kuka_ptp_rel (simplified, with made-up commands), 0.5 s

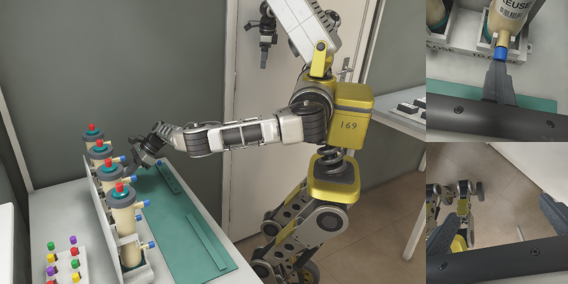R joints 8 120 25 121 -50 101 -148, 275 -318 1156, 3 -7 -100, 13 -99 7, 110. L joints 77 19 -99 61 -141 76 -78, 646 236 838, 50 50 -71, 72 -70 1, 0. Torso joints 390. Base. Camera 39 1038 1503, 28 -83 -48, -94 -33 1

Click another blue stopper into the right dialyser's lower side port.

R: PTP_REL {A1 -0.68, A2 0.68, A3 0.36, A4 -0.19, A5 0.25, A6 -0.44, A7 0.02}
L: PTP_REL {A1 -0.20, A2 -0.93, A3 0.36, A4 -6.46, A5 1.03, A6 -4.14, A7 -3.86}
L: GRIP(0.1)
SET_base({forward -0.4, left -0.4, turn_left -0.06})
